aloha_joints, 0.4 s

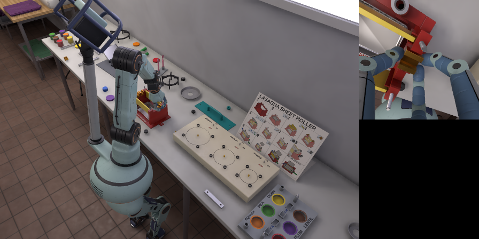R joints -26 -2 137 -18 30 136, 304 127 116, 18 -1 -98, -8 -100 0, 21, tips 0 -33 150, 11 5 146, -10 4 146. Torso joints 261. Base. Camera -524 -873 1250, 51 51 -69, 71 -71 0
[-0.455, -0.038, 2.387, -0.323, 0.517, 2.367, 0.15, 0.000, -0.033, 0.150, 0.011, 0.005, 0.146, -0.010, 0.004, 0.146, 0.261, 0.000, 0.000, 0.000]

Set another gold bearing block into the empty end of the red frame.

[-0.454, -0.032, 2.391, -0.328, 0.506, 2.372, 0.04, 0.000, -0.026, 0.148, 0.009, 0.001, 0.145, -0.007, 0.001, 0.144, 0.261, 0.000, 0.000, 0.000]
